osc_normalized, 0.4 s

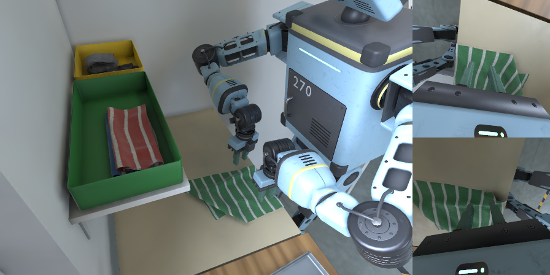R 287 -65 858, 2 0 -100, -96 -29 -2, 35. L 281 119 856, 0 0 -100, 100 2 0, 32. Base. Camera 669 521 1553, -29 -71 -65, -93 36 1

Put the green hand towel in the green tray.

[0.092, -0.017, 0.006, 0.008, 0.025, -0.370, 0.36, 0.093, -0.012, 0.006, 0.004, 0.013, -0.016, 0.37, 0.000, 0.000, 0.000]
